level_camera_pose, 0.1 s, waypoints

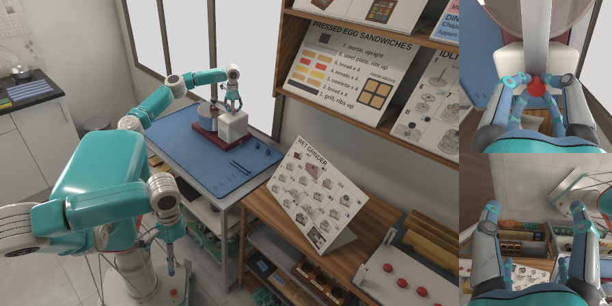R -149 699 463, 0 100 0, -5 0 100, 126, tips 0 -73 123, 72 0 123, 0 72 123, -72 0 123. L 19 818 1391, 2 100 0, 7 0 100, 27, tips 0 21 123, 18 0 124, 0 -19 124, -22 0 123. Base. Camera 1035, 0 63 78, 100 0 0
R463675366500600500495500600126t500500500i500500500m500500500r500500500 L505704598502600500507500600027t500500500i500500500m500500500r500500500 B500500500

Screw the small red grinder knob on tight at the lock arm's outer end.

L505705598502600500534500594011t500492496i490500494m500511494r512500495
